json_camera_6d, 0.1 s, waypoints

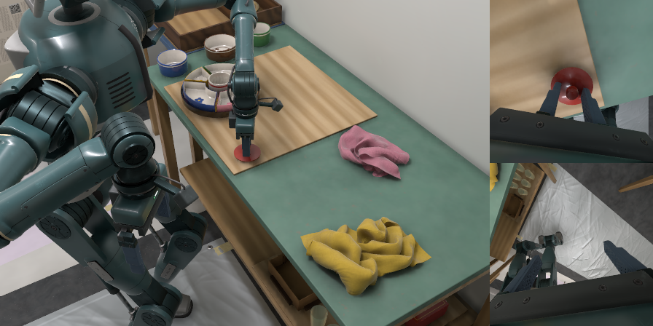R -153 122 855, 3 73 68, -23 67 -71, 110. L 5 -45 1456, 2 73 68, -6 68 -73, 36. Base. Camera 994, -3 -73 -68
{"right": {"position": [-0.153, 0.122, 0.855], "rotation": [0.973, 0.135, -0.188, -0.229, 0.667, -0.709], "gripper": 0.110}, "left": {"position": [0.005, -0.045, 1.456], "rotation": [0.998, 0.025, -0.063, -0.063, 0.678, -0.732], "gripper": 0.036}, "base": [0.000, 0.000, 0.000]}

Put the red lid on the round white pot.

{"right": {"position": [-0.153, 0.122, 0.855], "rotation": [0.973, 0.135, -0.188, -0.229, 0.667, -0.709], "gripper": 0.110}, "left": {"position": [0.005, -0.046, 1.455], "rotation": [0.997, 0.023, -0.071, -0.068, 0.677, -0.733], "gripper": 0.008}, "base": [0.000, 0.000, 0.000]}
